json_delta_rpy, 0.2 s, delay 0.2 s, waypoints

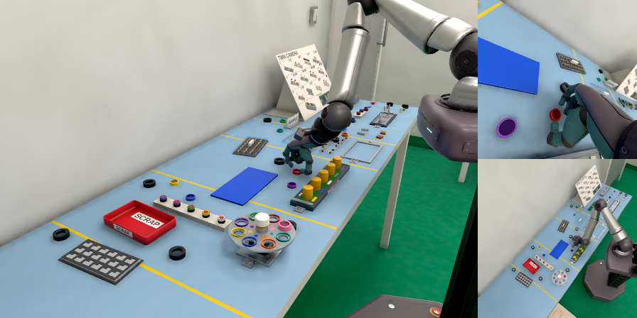R 450 -110 7, 3 -2 -100, 71 -71 3, 22, tips 16 21 107, 16 73 108, 6 44 74, -10 40 66, -21 39 59. Base. Camera 420 962 517, 18 -90 -41, -98 -19 0

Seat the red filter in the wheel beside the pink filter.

{"arm": {"position": {"x": -0.8, "y": 0.7, "z": -6.2}, "grip": 0.24, "thumb": {"thumb_x": 0.1, "thumb_y": 0.1, "thumb_z": 0.3}, "index": {"index_x": 0.2, "index_y": 0.8, "index_z": 0.1}, "middle": {"middle_x": 0.0, "middle_y": 0.0, "middle_z": 0.1}, "ring": {"ring_x": 0.0, "ring_y": 0.1, "ring_z": -0.1}, "little": {"little_x": 0.2, "little_y": 0.1, "little_z": -0.7}}}
